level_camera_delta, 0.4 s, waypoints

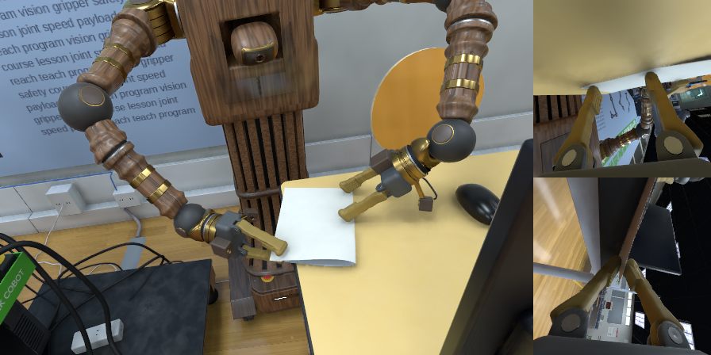R -37 460 391, 87 0 -49, -1 -100 0, 6. L 108 448 499, -75 64 15, -19 0 -98, 69. Camera 1207, -8 60 80, 99 13 0

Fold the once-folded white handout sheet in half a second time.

R500499500492500502494 L500501500500500500500
